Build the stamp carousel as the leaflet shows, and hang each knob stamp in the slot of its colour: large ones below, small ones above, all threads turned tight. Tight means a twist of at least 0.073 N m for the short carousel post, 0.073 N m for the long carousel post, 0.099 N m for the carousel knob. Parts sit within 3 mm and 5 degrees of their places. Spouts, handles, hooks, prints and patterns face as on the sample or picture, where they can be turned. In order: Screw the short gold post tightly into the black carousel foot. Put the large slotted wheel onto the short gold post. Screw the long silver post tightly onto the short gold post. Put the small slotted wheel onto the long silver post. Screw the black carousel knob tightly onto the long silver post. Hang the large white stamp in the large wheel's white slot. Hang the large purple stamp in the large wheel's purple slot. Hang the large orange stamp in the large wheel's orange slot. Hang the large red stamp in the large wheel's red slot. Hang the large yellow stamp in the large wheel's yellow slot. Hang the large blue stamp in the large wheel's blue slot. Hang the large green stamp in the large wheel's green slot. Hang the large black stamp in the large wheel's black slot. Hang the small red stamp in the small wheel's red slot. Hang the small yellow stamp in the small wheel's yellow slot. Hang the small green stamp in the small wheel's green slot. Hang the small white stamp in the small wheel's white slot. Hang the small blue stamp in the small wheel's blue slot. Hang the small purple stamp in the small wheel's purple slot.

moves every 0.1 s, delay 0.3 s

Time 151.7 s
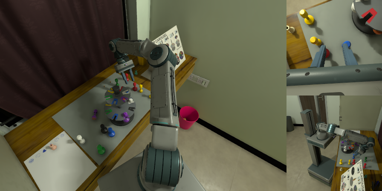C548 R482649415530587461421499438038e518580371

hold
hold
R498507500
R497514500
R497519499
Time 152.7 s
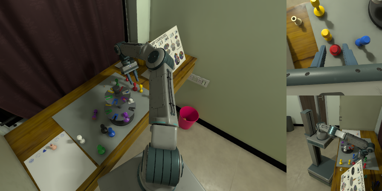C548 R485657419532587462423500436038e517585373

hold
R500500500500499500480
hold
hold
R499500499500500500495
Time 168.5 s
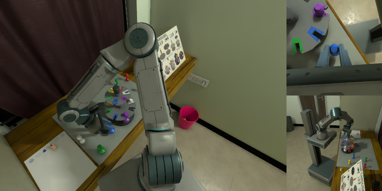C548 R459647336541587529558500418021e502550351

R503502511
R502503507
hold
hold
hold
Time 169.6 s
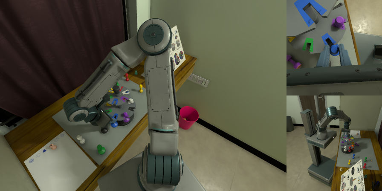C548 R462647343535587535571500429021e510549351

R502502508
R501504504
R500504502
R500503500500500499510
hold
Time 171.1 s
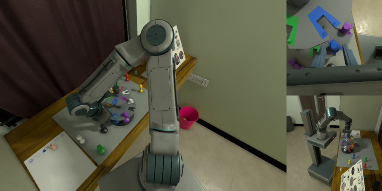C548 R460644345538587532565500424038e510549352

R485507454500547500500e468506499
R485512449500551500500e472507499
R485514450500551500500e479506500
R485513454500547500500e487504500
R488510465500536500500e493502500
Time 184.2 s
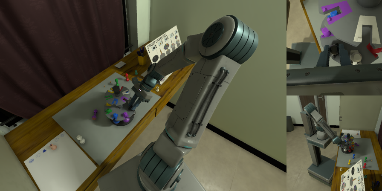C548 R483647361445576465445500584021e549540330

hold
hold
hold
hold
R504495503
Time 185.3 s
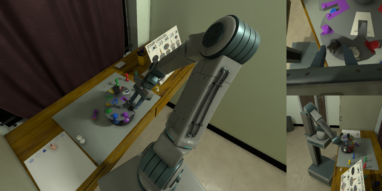C548 R487643365447577465445500583038e549539328

R487507561510494488500
R485508563510494488500
R484509564511494488500e469521536
R484510564511493487500e468524535
R484510564512493488500
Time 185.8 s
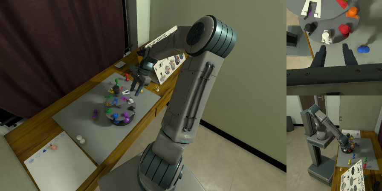C548 R484643390464589471437500578038e538545343

R483509564512494488500
R483509563512494489500
R484508561512494489500
R486508556511494490500
R489506542508496493500
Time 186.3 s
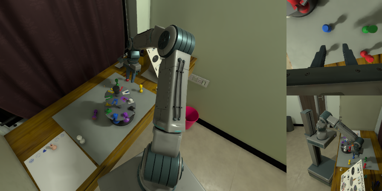C548 R475648426488599488428500570038e520559360

R493504527506497496500e485520510
R498501513
hold
hold
hold
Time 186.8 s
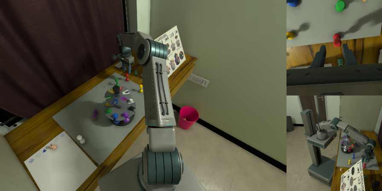C548 R470651444499600499424500565038e508572367

R498507499
R496514499501500499500
R496519499
R498519499
R500515500
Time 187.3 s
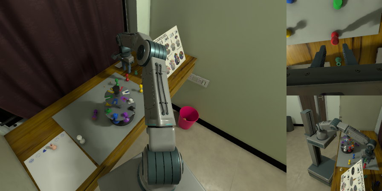C548 R469652444499600500424500565038e507572368

R500510500
R499505500
hold
R500501500
R500500500500500500480
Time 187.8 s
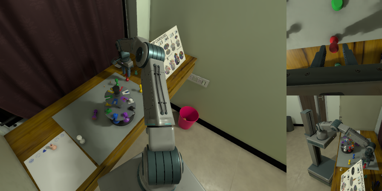C548 R469660444500600501424500565038e506574369

hold
hold
R500500500500500500494
hold
hold
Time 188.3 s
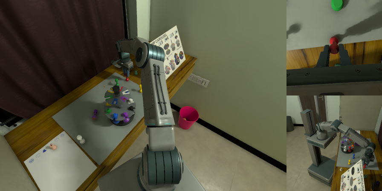C548 R469660444500600501424500565021e506575369

R500492500
R500484498500499500500
R500475492500496500500
R501470482500492500500
R502465469499489500500e516463479
R502463458499487500500
R502463451499486500500
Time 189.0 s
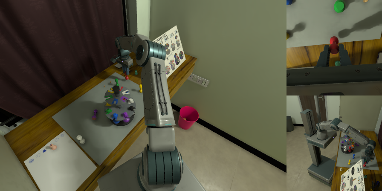C548 R469650439500600501419500558021e508568365

R501465448500485500500
R502467446499485500500
R502468446499485500500
R502469446499486500500e511466456
R501472446499486500500e509469454
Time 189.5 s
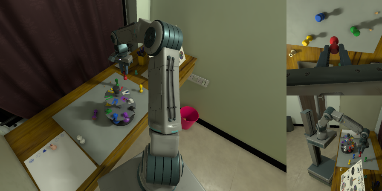C548 R469634416500600501408500538021e516545347

R500481450499488500500e505475458
R499490457499490500500e501481465
R498499468499493500500
R498503479
R499503490
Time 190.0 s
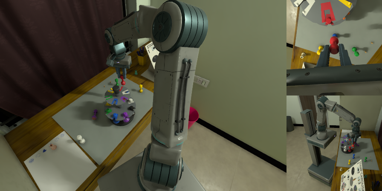C548 R470622391500600501401500517021e519530326

R499501497
hold
hold
R499500497500499500500
R499500493
R499500487
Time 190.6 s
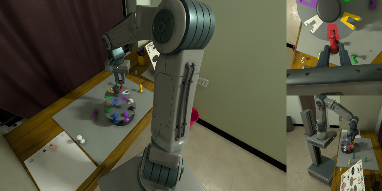C548 R469623385500600500401500514021e518528321

R498499484
R498500484
R498501487
R499503491
R499504496
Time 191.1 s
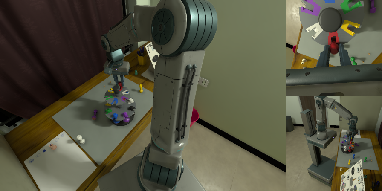C548 R468623380500600500401500513021e517526316

R500504498
R500503500500500501510
R500501500
R500500500500500500500
hold
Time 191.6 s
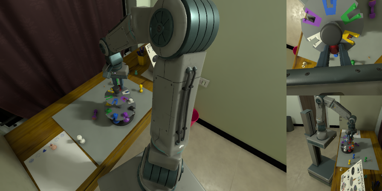C548 R468625376500600500401500513021e517525315

hold
hold
R500491500
R500483501500500500507
R502479503500499500500
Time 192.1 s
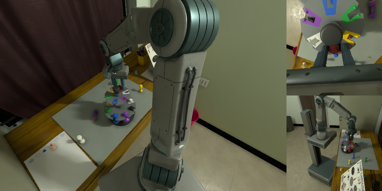C548 R468625376500600500401500513031e517525315

R506485509
R512499521500498500500
R519515532500497500500e514512530
R526530540500496500500
R530539544500496500500
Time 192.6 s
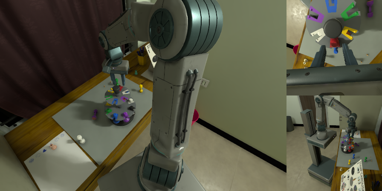C548 R470618379500600500401500512038e517525314

R531544544500496500500
R530544543500496500500
R530543542500496500500
R528540539501496500500e517531536
R521531530501497500500
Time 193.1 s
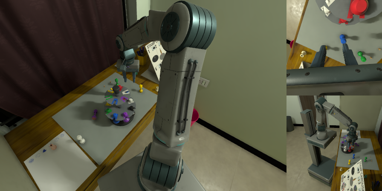C548 R483635400500600500400500505038e526537336

R514519519501498500500
R506508508
hold
R500500501
hold
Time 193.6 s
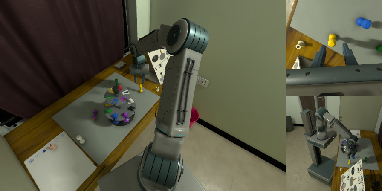C548 R494650415500600500400500500038e531548348

R500501500
R501507499
R502513498
R502517499
R501518499
R500515500
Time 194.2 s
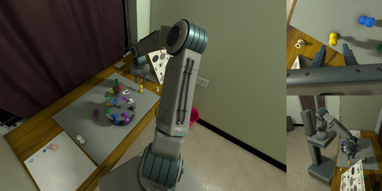C548 R495653415500600500400500500038e531549349

R500510500
R500505500
hold
hold
hold
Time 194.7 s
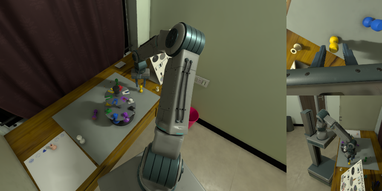C548 R495660415500600500400500500038e531551352

R500500500500500500480
hold
hold
R500500500500500500495
hold
hold
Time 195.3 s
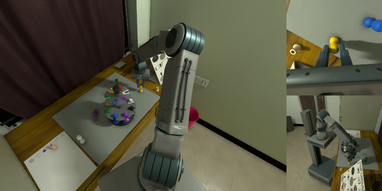C548 R495660415500600500400500500021e531551352

R500491500500499500500
R498481499500497500500
R490472494500492500500
R479468487500486500500e498485486
R465465478500481500500e493483483
R456464472500477500500e488482482
R450465468499475500500e484483483
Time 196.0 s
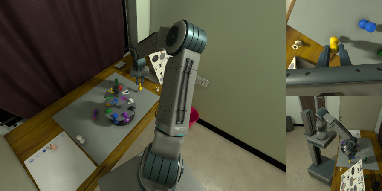C548 R489649411500600501401500486021e530547347

R448466468499475500500e484486486
R449468468499475500500e484488488
R449469467500476500500e484490489
R451471466500477500500
R457474467500478500500
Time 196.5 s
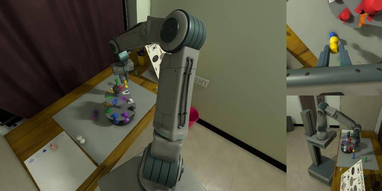C548 R466632397500600500414500449021e523539339

R471482472499483501500
R486491477499488501500
R501500482499493500500
R509504487500496500500
R508504493
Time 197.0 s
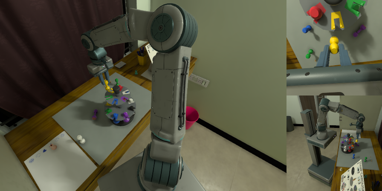C548 R448622381500600500436500423021e517534334

R504502497
hold
hold
R503500498
R506500495
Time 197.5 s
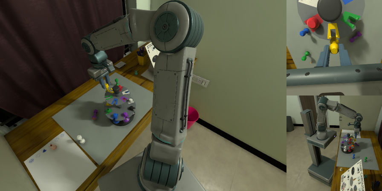C548 R451623378500600500439500421021e519533331

R511500492
R514500490e508494488
R514501490
R511501492
R506502495
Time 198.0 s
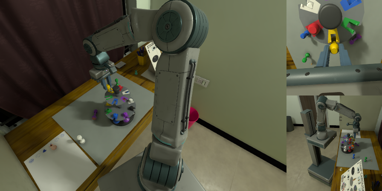C548 R455623375500600500439500421021e521531327

R503504497
R501504499
R500503500500500500510
hold
hold
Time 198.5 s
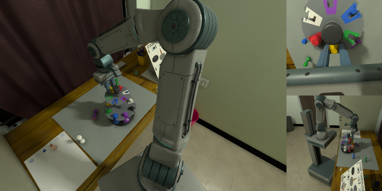C548 R458625372500600500439500421021e522529324

hold
hold
hold
R500492500
R500484500500500500507
R500479503
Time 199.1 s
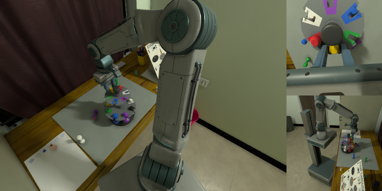C548 R458625372500600500439500421031e522529324

R499482510500499500500
R496492523499498500500
R493505536499497500500
R493520548500497500500e498529549
R494530553500497500500e496535552
